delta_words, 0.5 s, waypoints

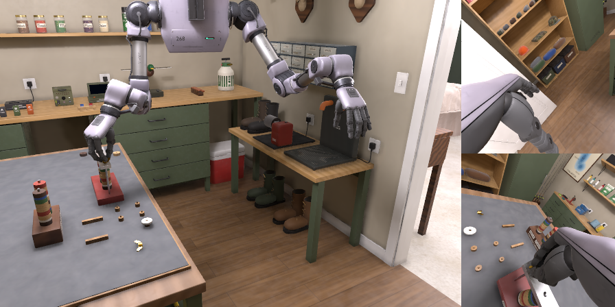R -412 409 1028, 1 100 0, -48 1 -88, 3, tips 15 36 124, 21 51 124, 5 57 126, -11 40 60, -27 38 54. L 380 330 1083, 0 100 0, -22 0 98, 96, tips 15 12 123, 26 -105 124, 5 -106 125, -16 -106 122, -40 -102 103. Base. Camera 584, 0 36 93, 100 0 0

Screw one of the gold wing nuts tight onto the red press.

R left 4 down 1 near 3 cw 48 tipleft 1 close 3t501514496i500498499m500491496r500501497l500502496 L right 0 tipaway 0 B501500500
